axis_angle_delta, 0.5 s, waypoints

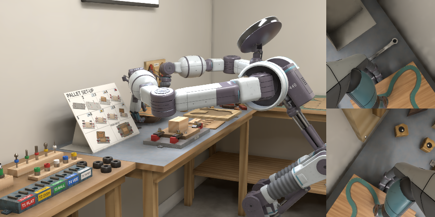R 816 -122 65, 0 77 -64, -1 -64 -77, 35, tips 21 30 153, 34 86 154, 9 86 154. L 798 107 66, 0 -77 -64, -1 -64 77, 36, tips 21 -30 153, 33 -86 154, 9 -86 154. Base. Camera -402 2287 555, 43 -88 -18, -90 -44 -1

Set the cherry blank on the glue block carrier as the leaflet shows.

right position: 0.1 0.0 0.0; rotation: 0.04 0.11 0.99 0.5; gripper: 2.3; thumb: 0.0 0.6 0.0; index: 0.0 -0.7 0.0; middle: 0.0 -0.8 0.0
left position: 0.0 0.0 -0.1; rotation: -0.08 0.62 -0.78 0.4; gripper: 2.3; thumb: 0.0 -0.7 0.0; index: 0.1 0.7 0.0; middle: 0.0 0.8 0.0
base: 0.0 0.0 0.0
